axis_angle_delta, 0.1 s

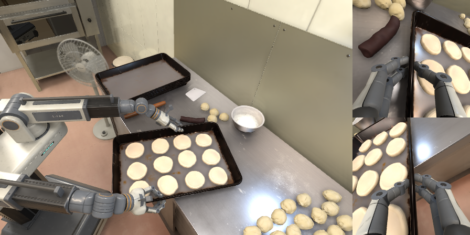R 750 46 32, 56 52 -64, 43 -85 -31, 0, tips 0 -10 144, 12 11 146, -12 4 145. L 729 431 34, 77 17 -62, 44 -84 32, 1, tips 0 11 144, 12 -12 146, -12 -3 146. Camera 904 -268 854, -19 67 -72, 96 28 0

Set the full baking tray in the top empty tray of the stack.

right position: 0.0 -0.1 1.5; rotation: 0.13 -0.98 -0.14 0.3; gripper: 0.0; thumb: 0.0 1.9 -1.1; index: 0.0 -1.6 -0.7; middle: 0.0 -1.5 -0.8
left position: 0.0 0.0 1.4; rotation: 0.43 -0.90 0.05 0.2; gripper: 0.0; thumb: 0.0 -2.0 -1.1; index: 0.0 1.7 -0.8; middle: 0.0 1.6 -0.9
